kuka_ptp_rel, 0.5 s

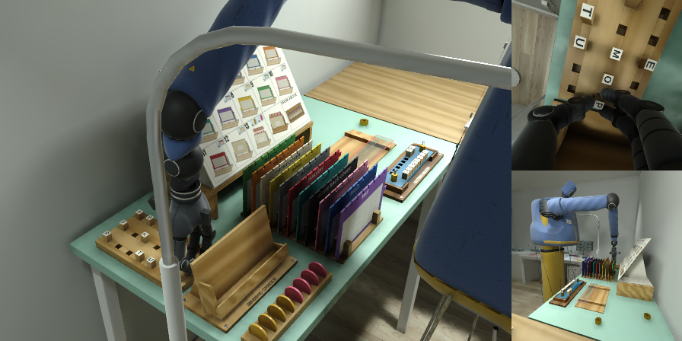R joints 97 -7 -123 96 -56 3 -96, 609 220 42, 1 0 -100, 31 -95 0, 7, tips 0 -15 176, 15 15 178, -15 15 177. Torso joints 810. Base. Camera -74 765 856, 56 -61 -56, -74 -67 0

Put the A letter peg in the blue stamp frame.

PTP_REL {A1 -0.10, A2 -0.05, A3 -0.09, A4 -0.48, A5 0.05, A6 0.20, A7 -0.35}
GRIP(14.5)
SET_thumb({thumb_x 0.0, thumb_y -7.0, thumb_z 0.6})
SET_index({index_x 0.0, index_y 7.3, index_z 0.6})
SET_middle({middle_x 0.0, middle_y 6.0, middle_z 0.7})
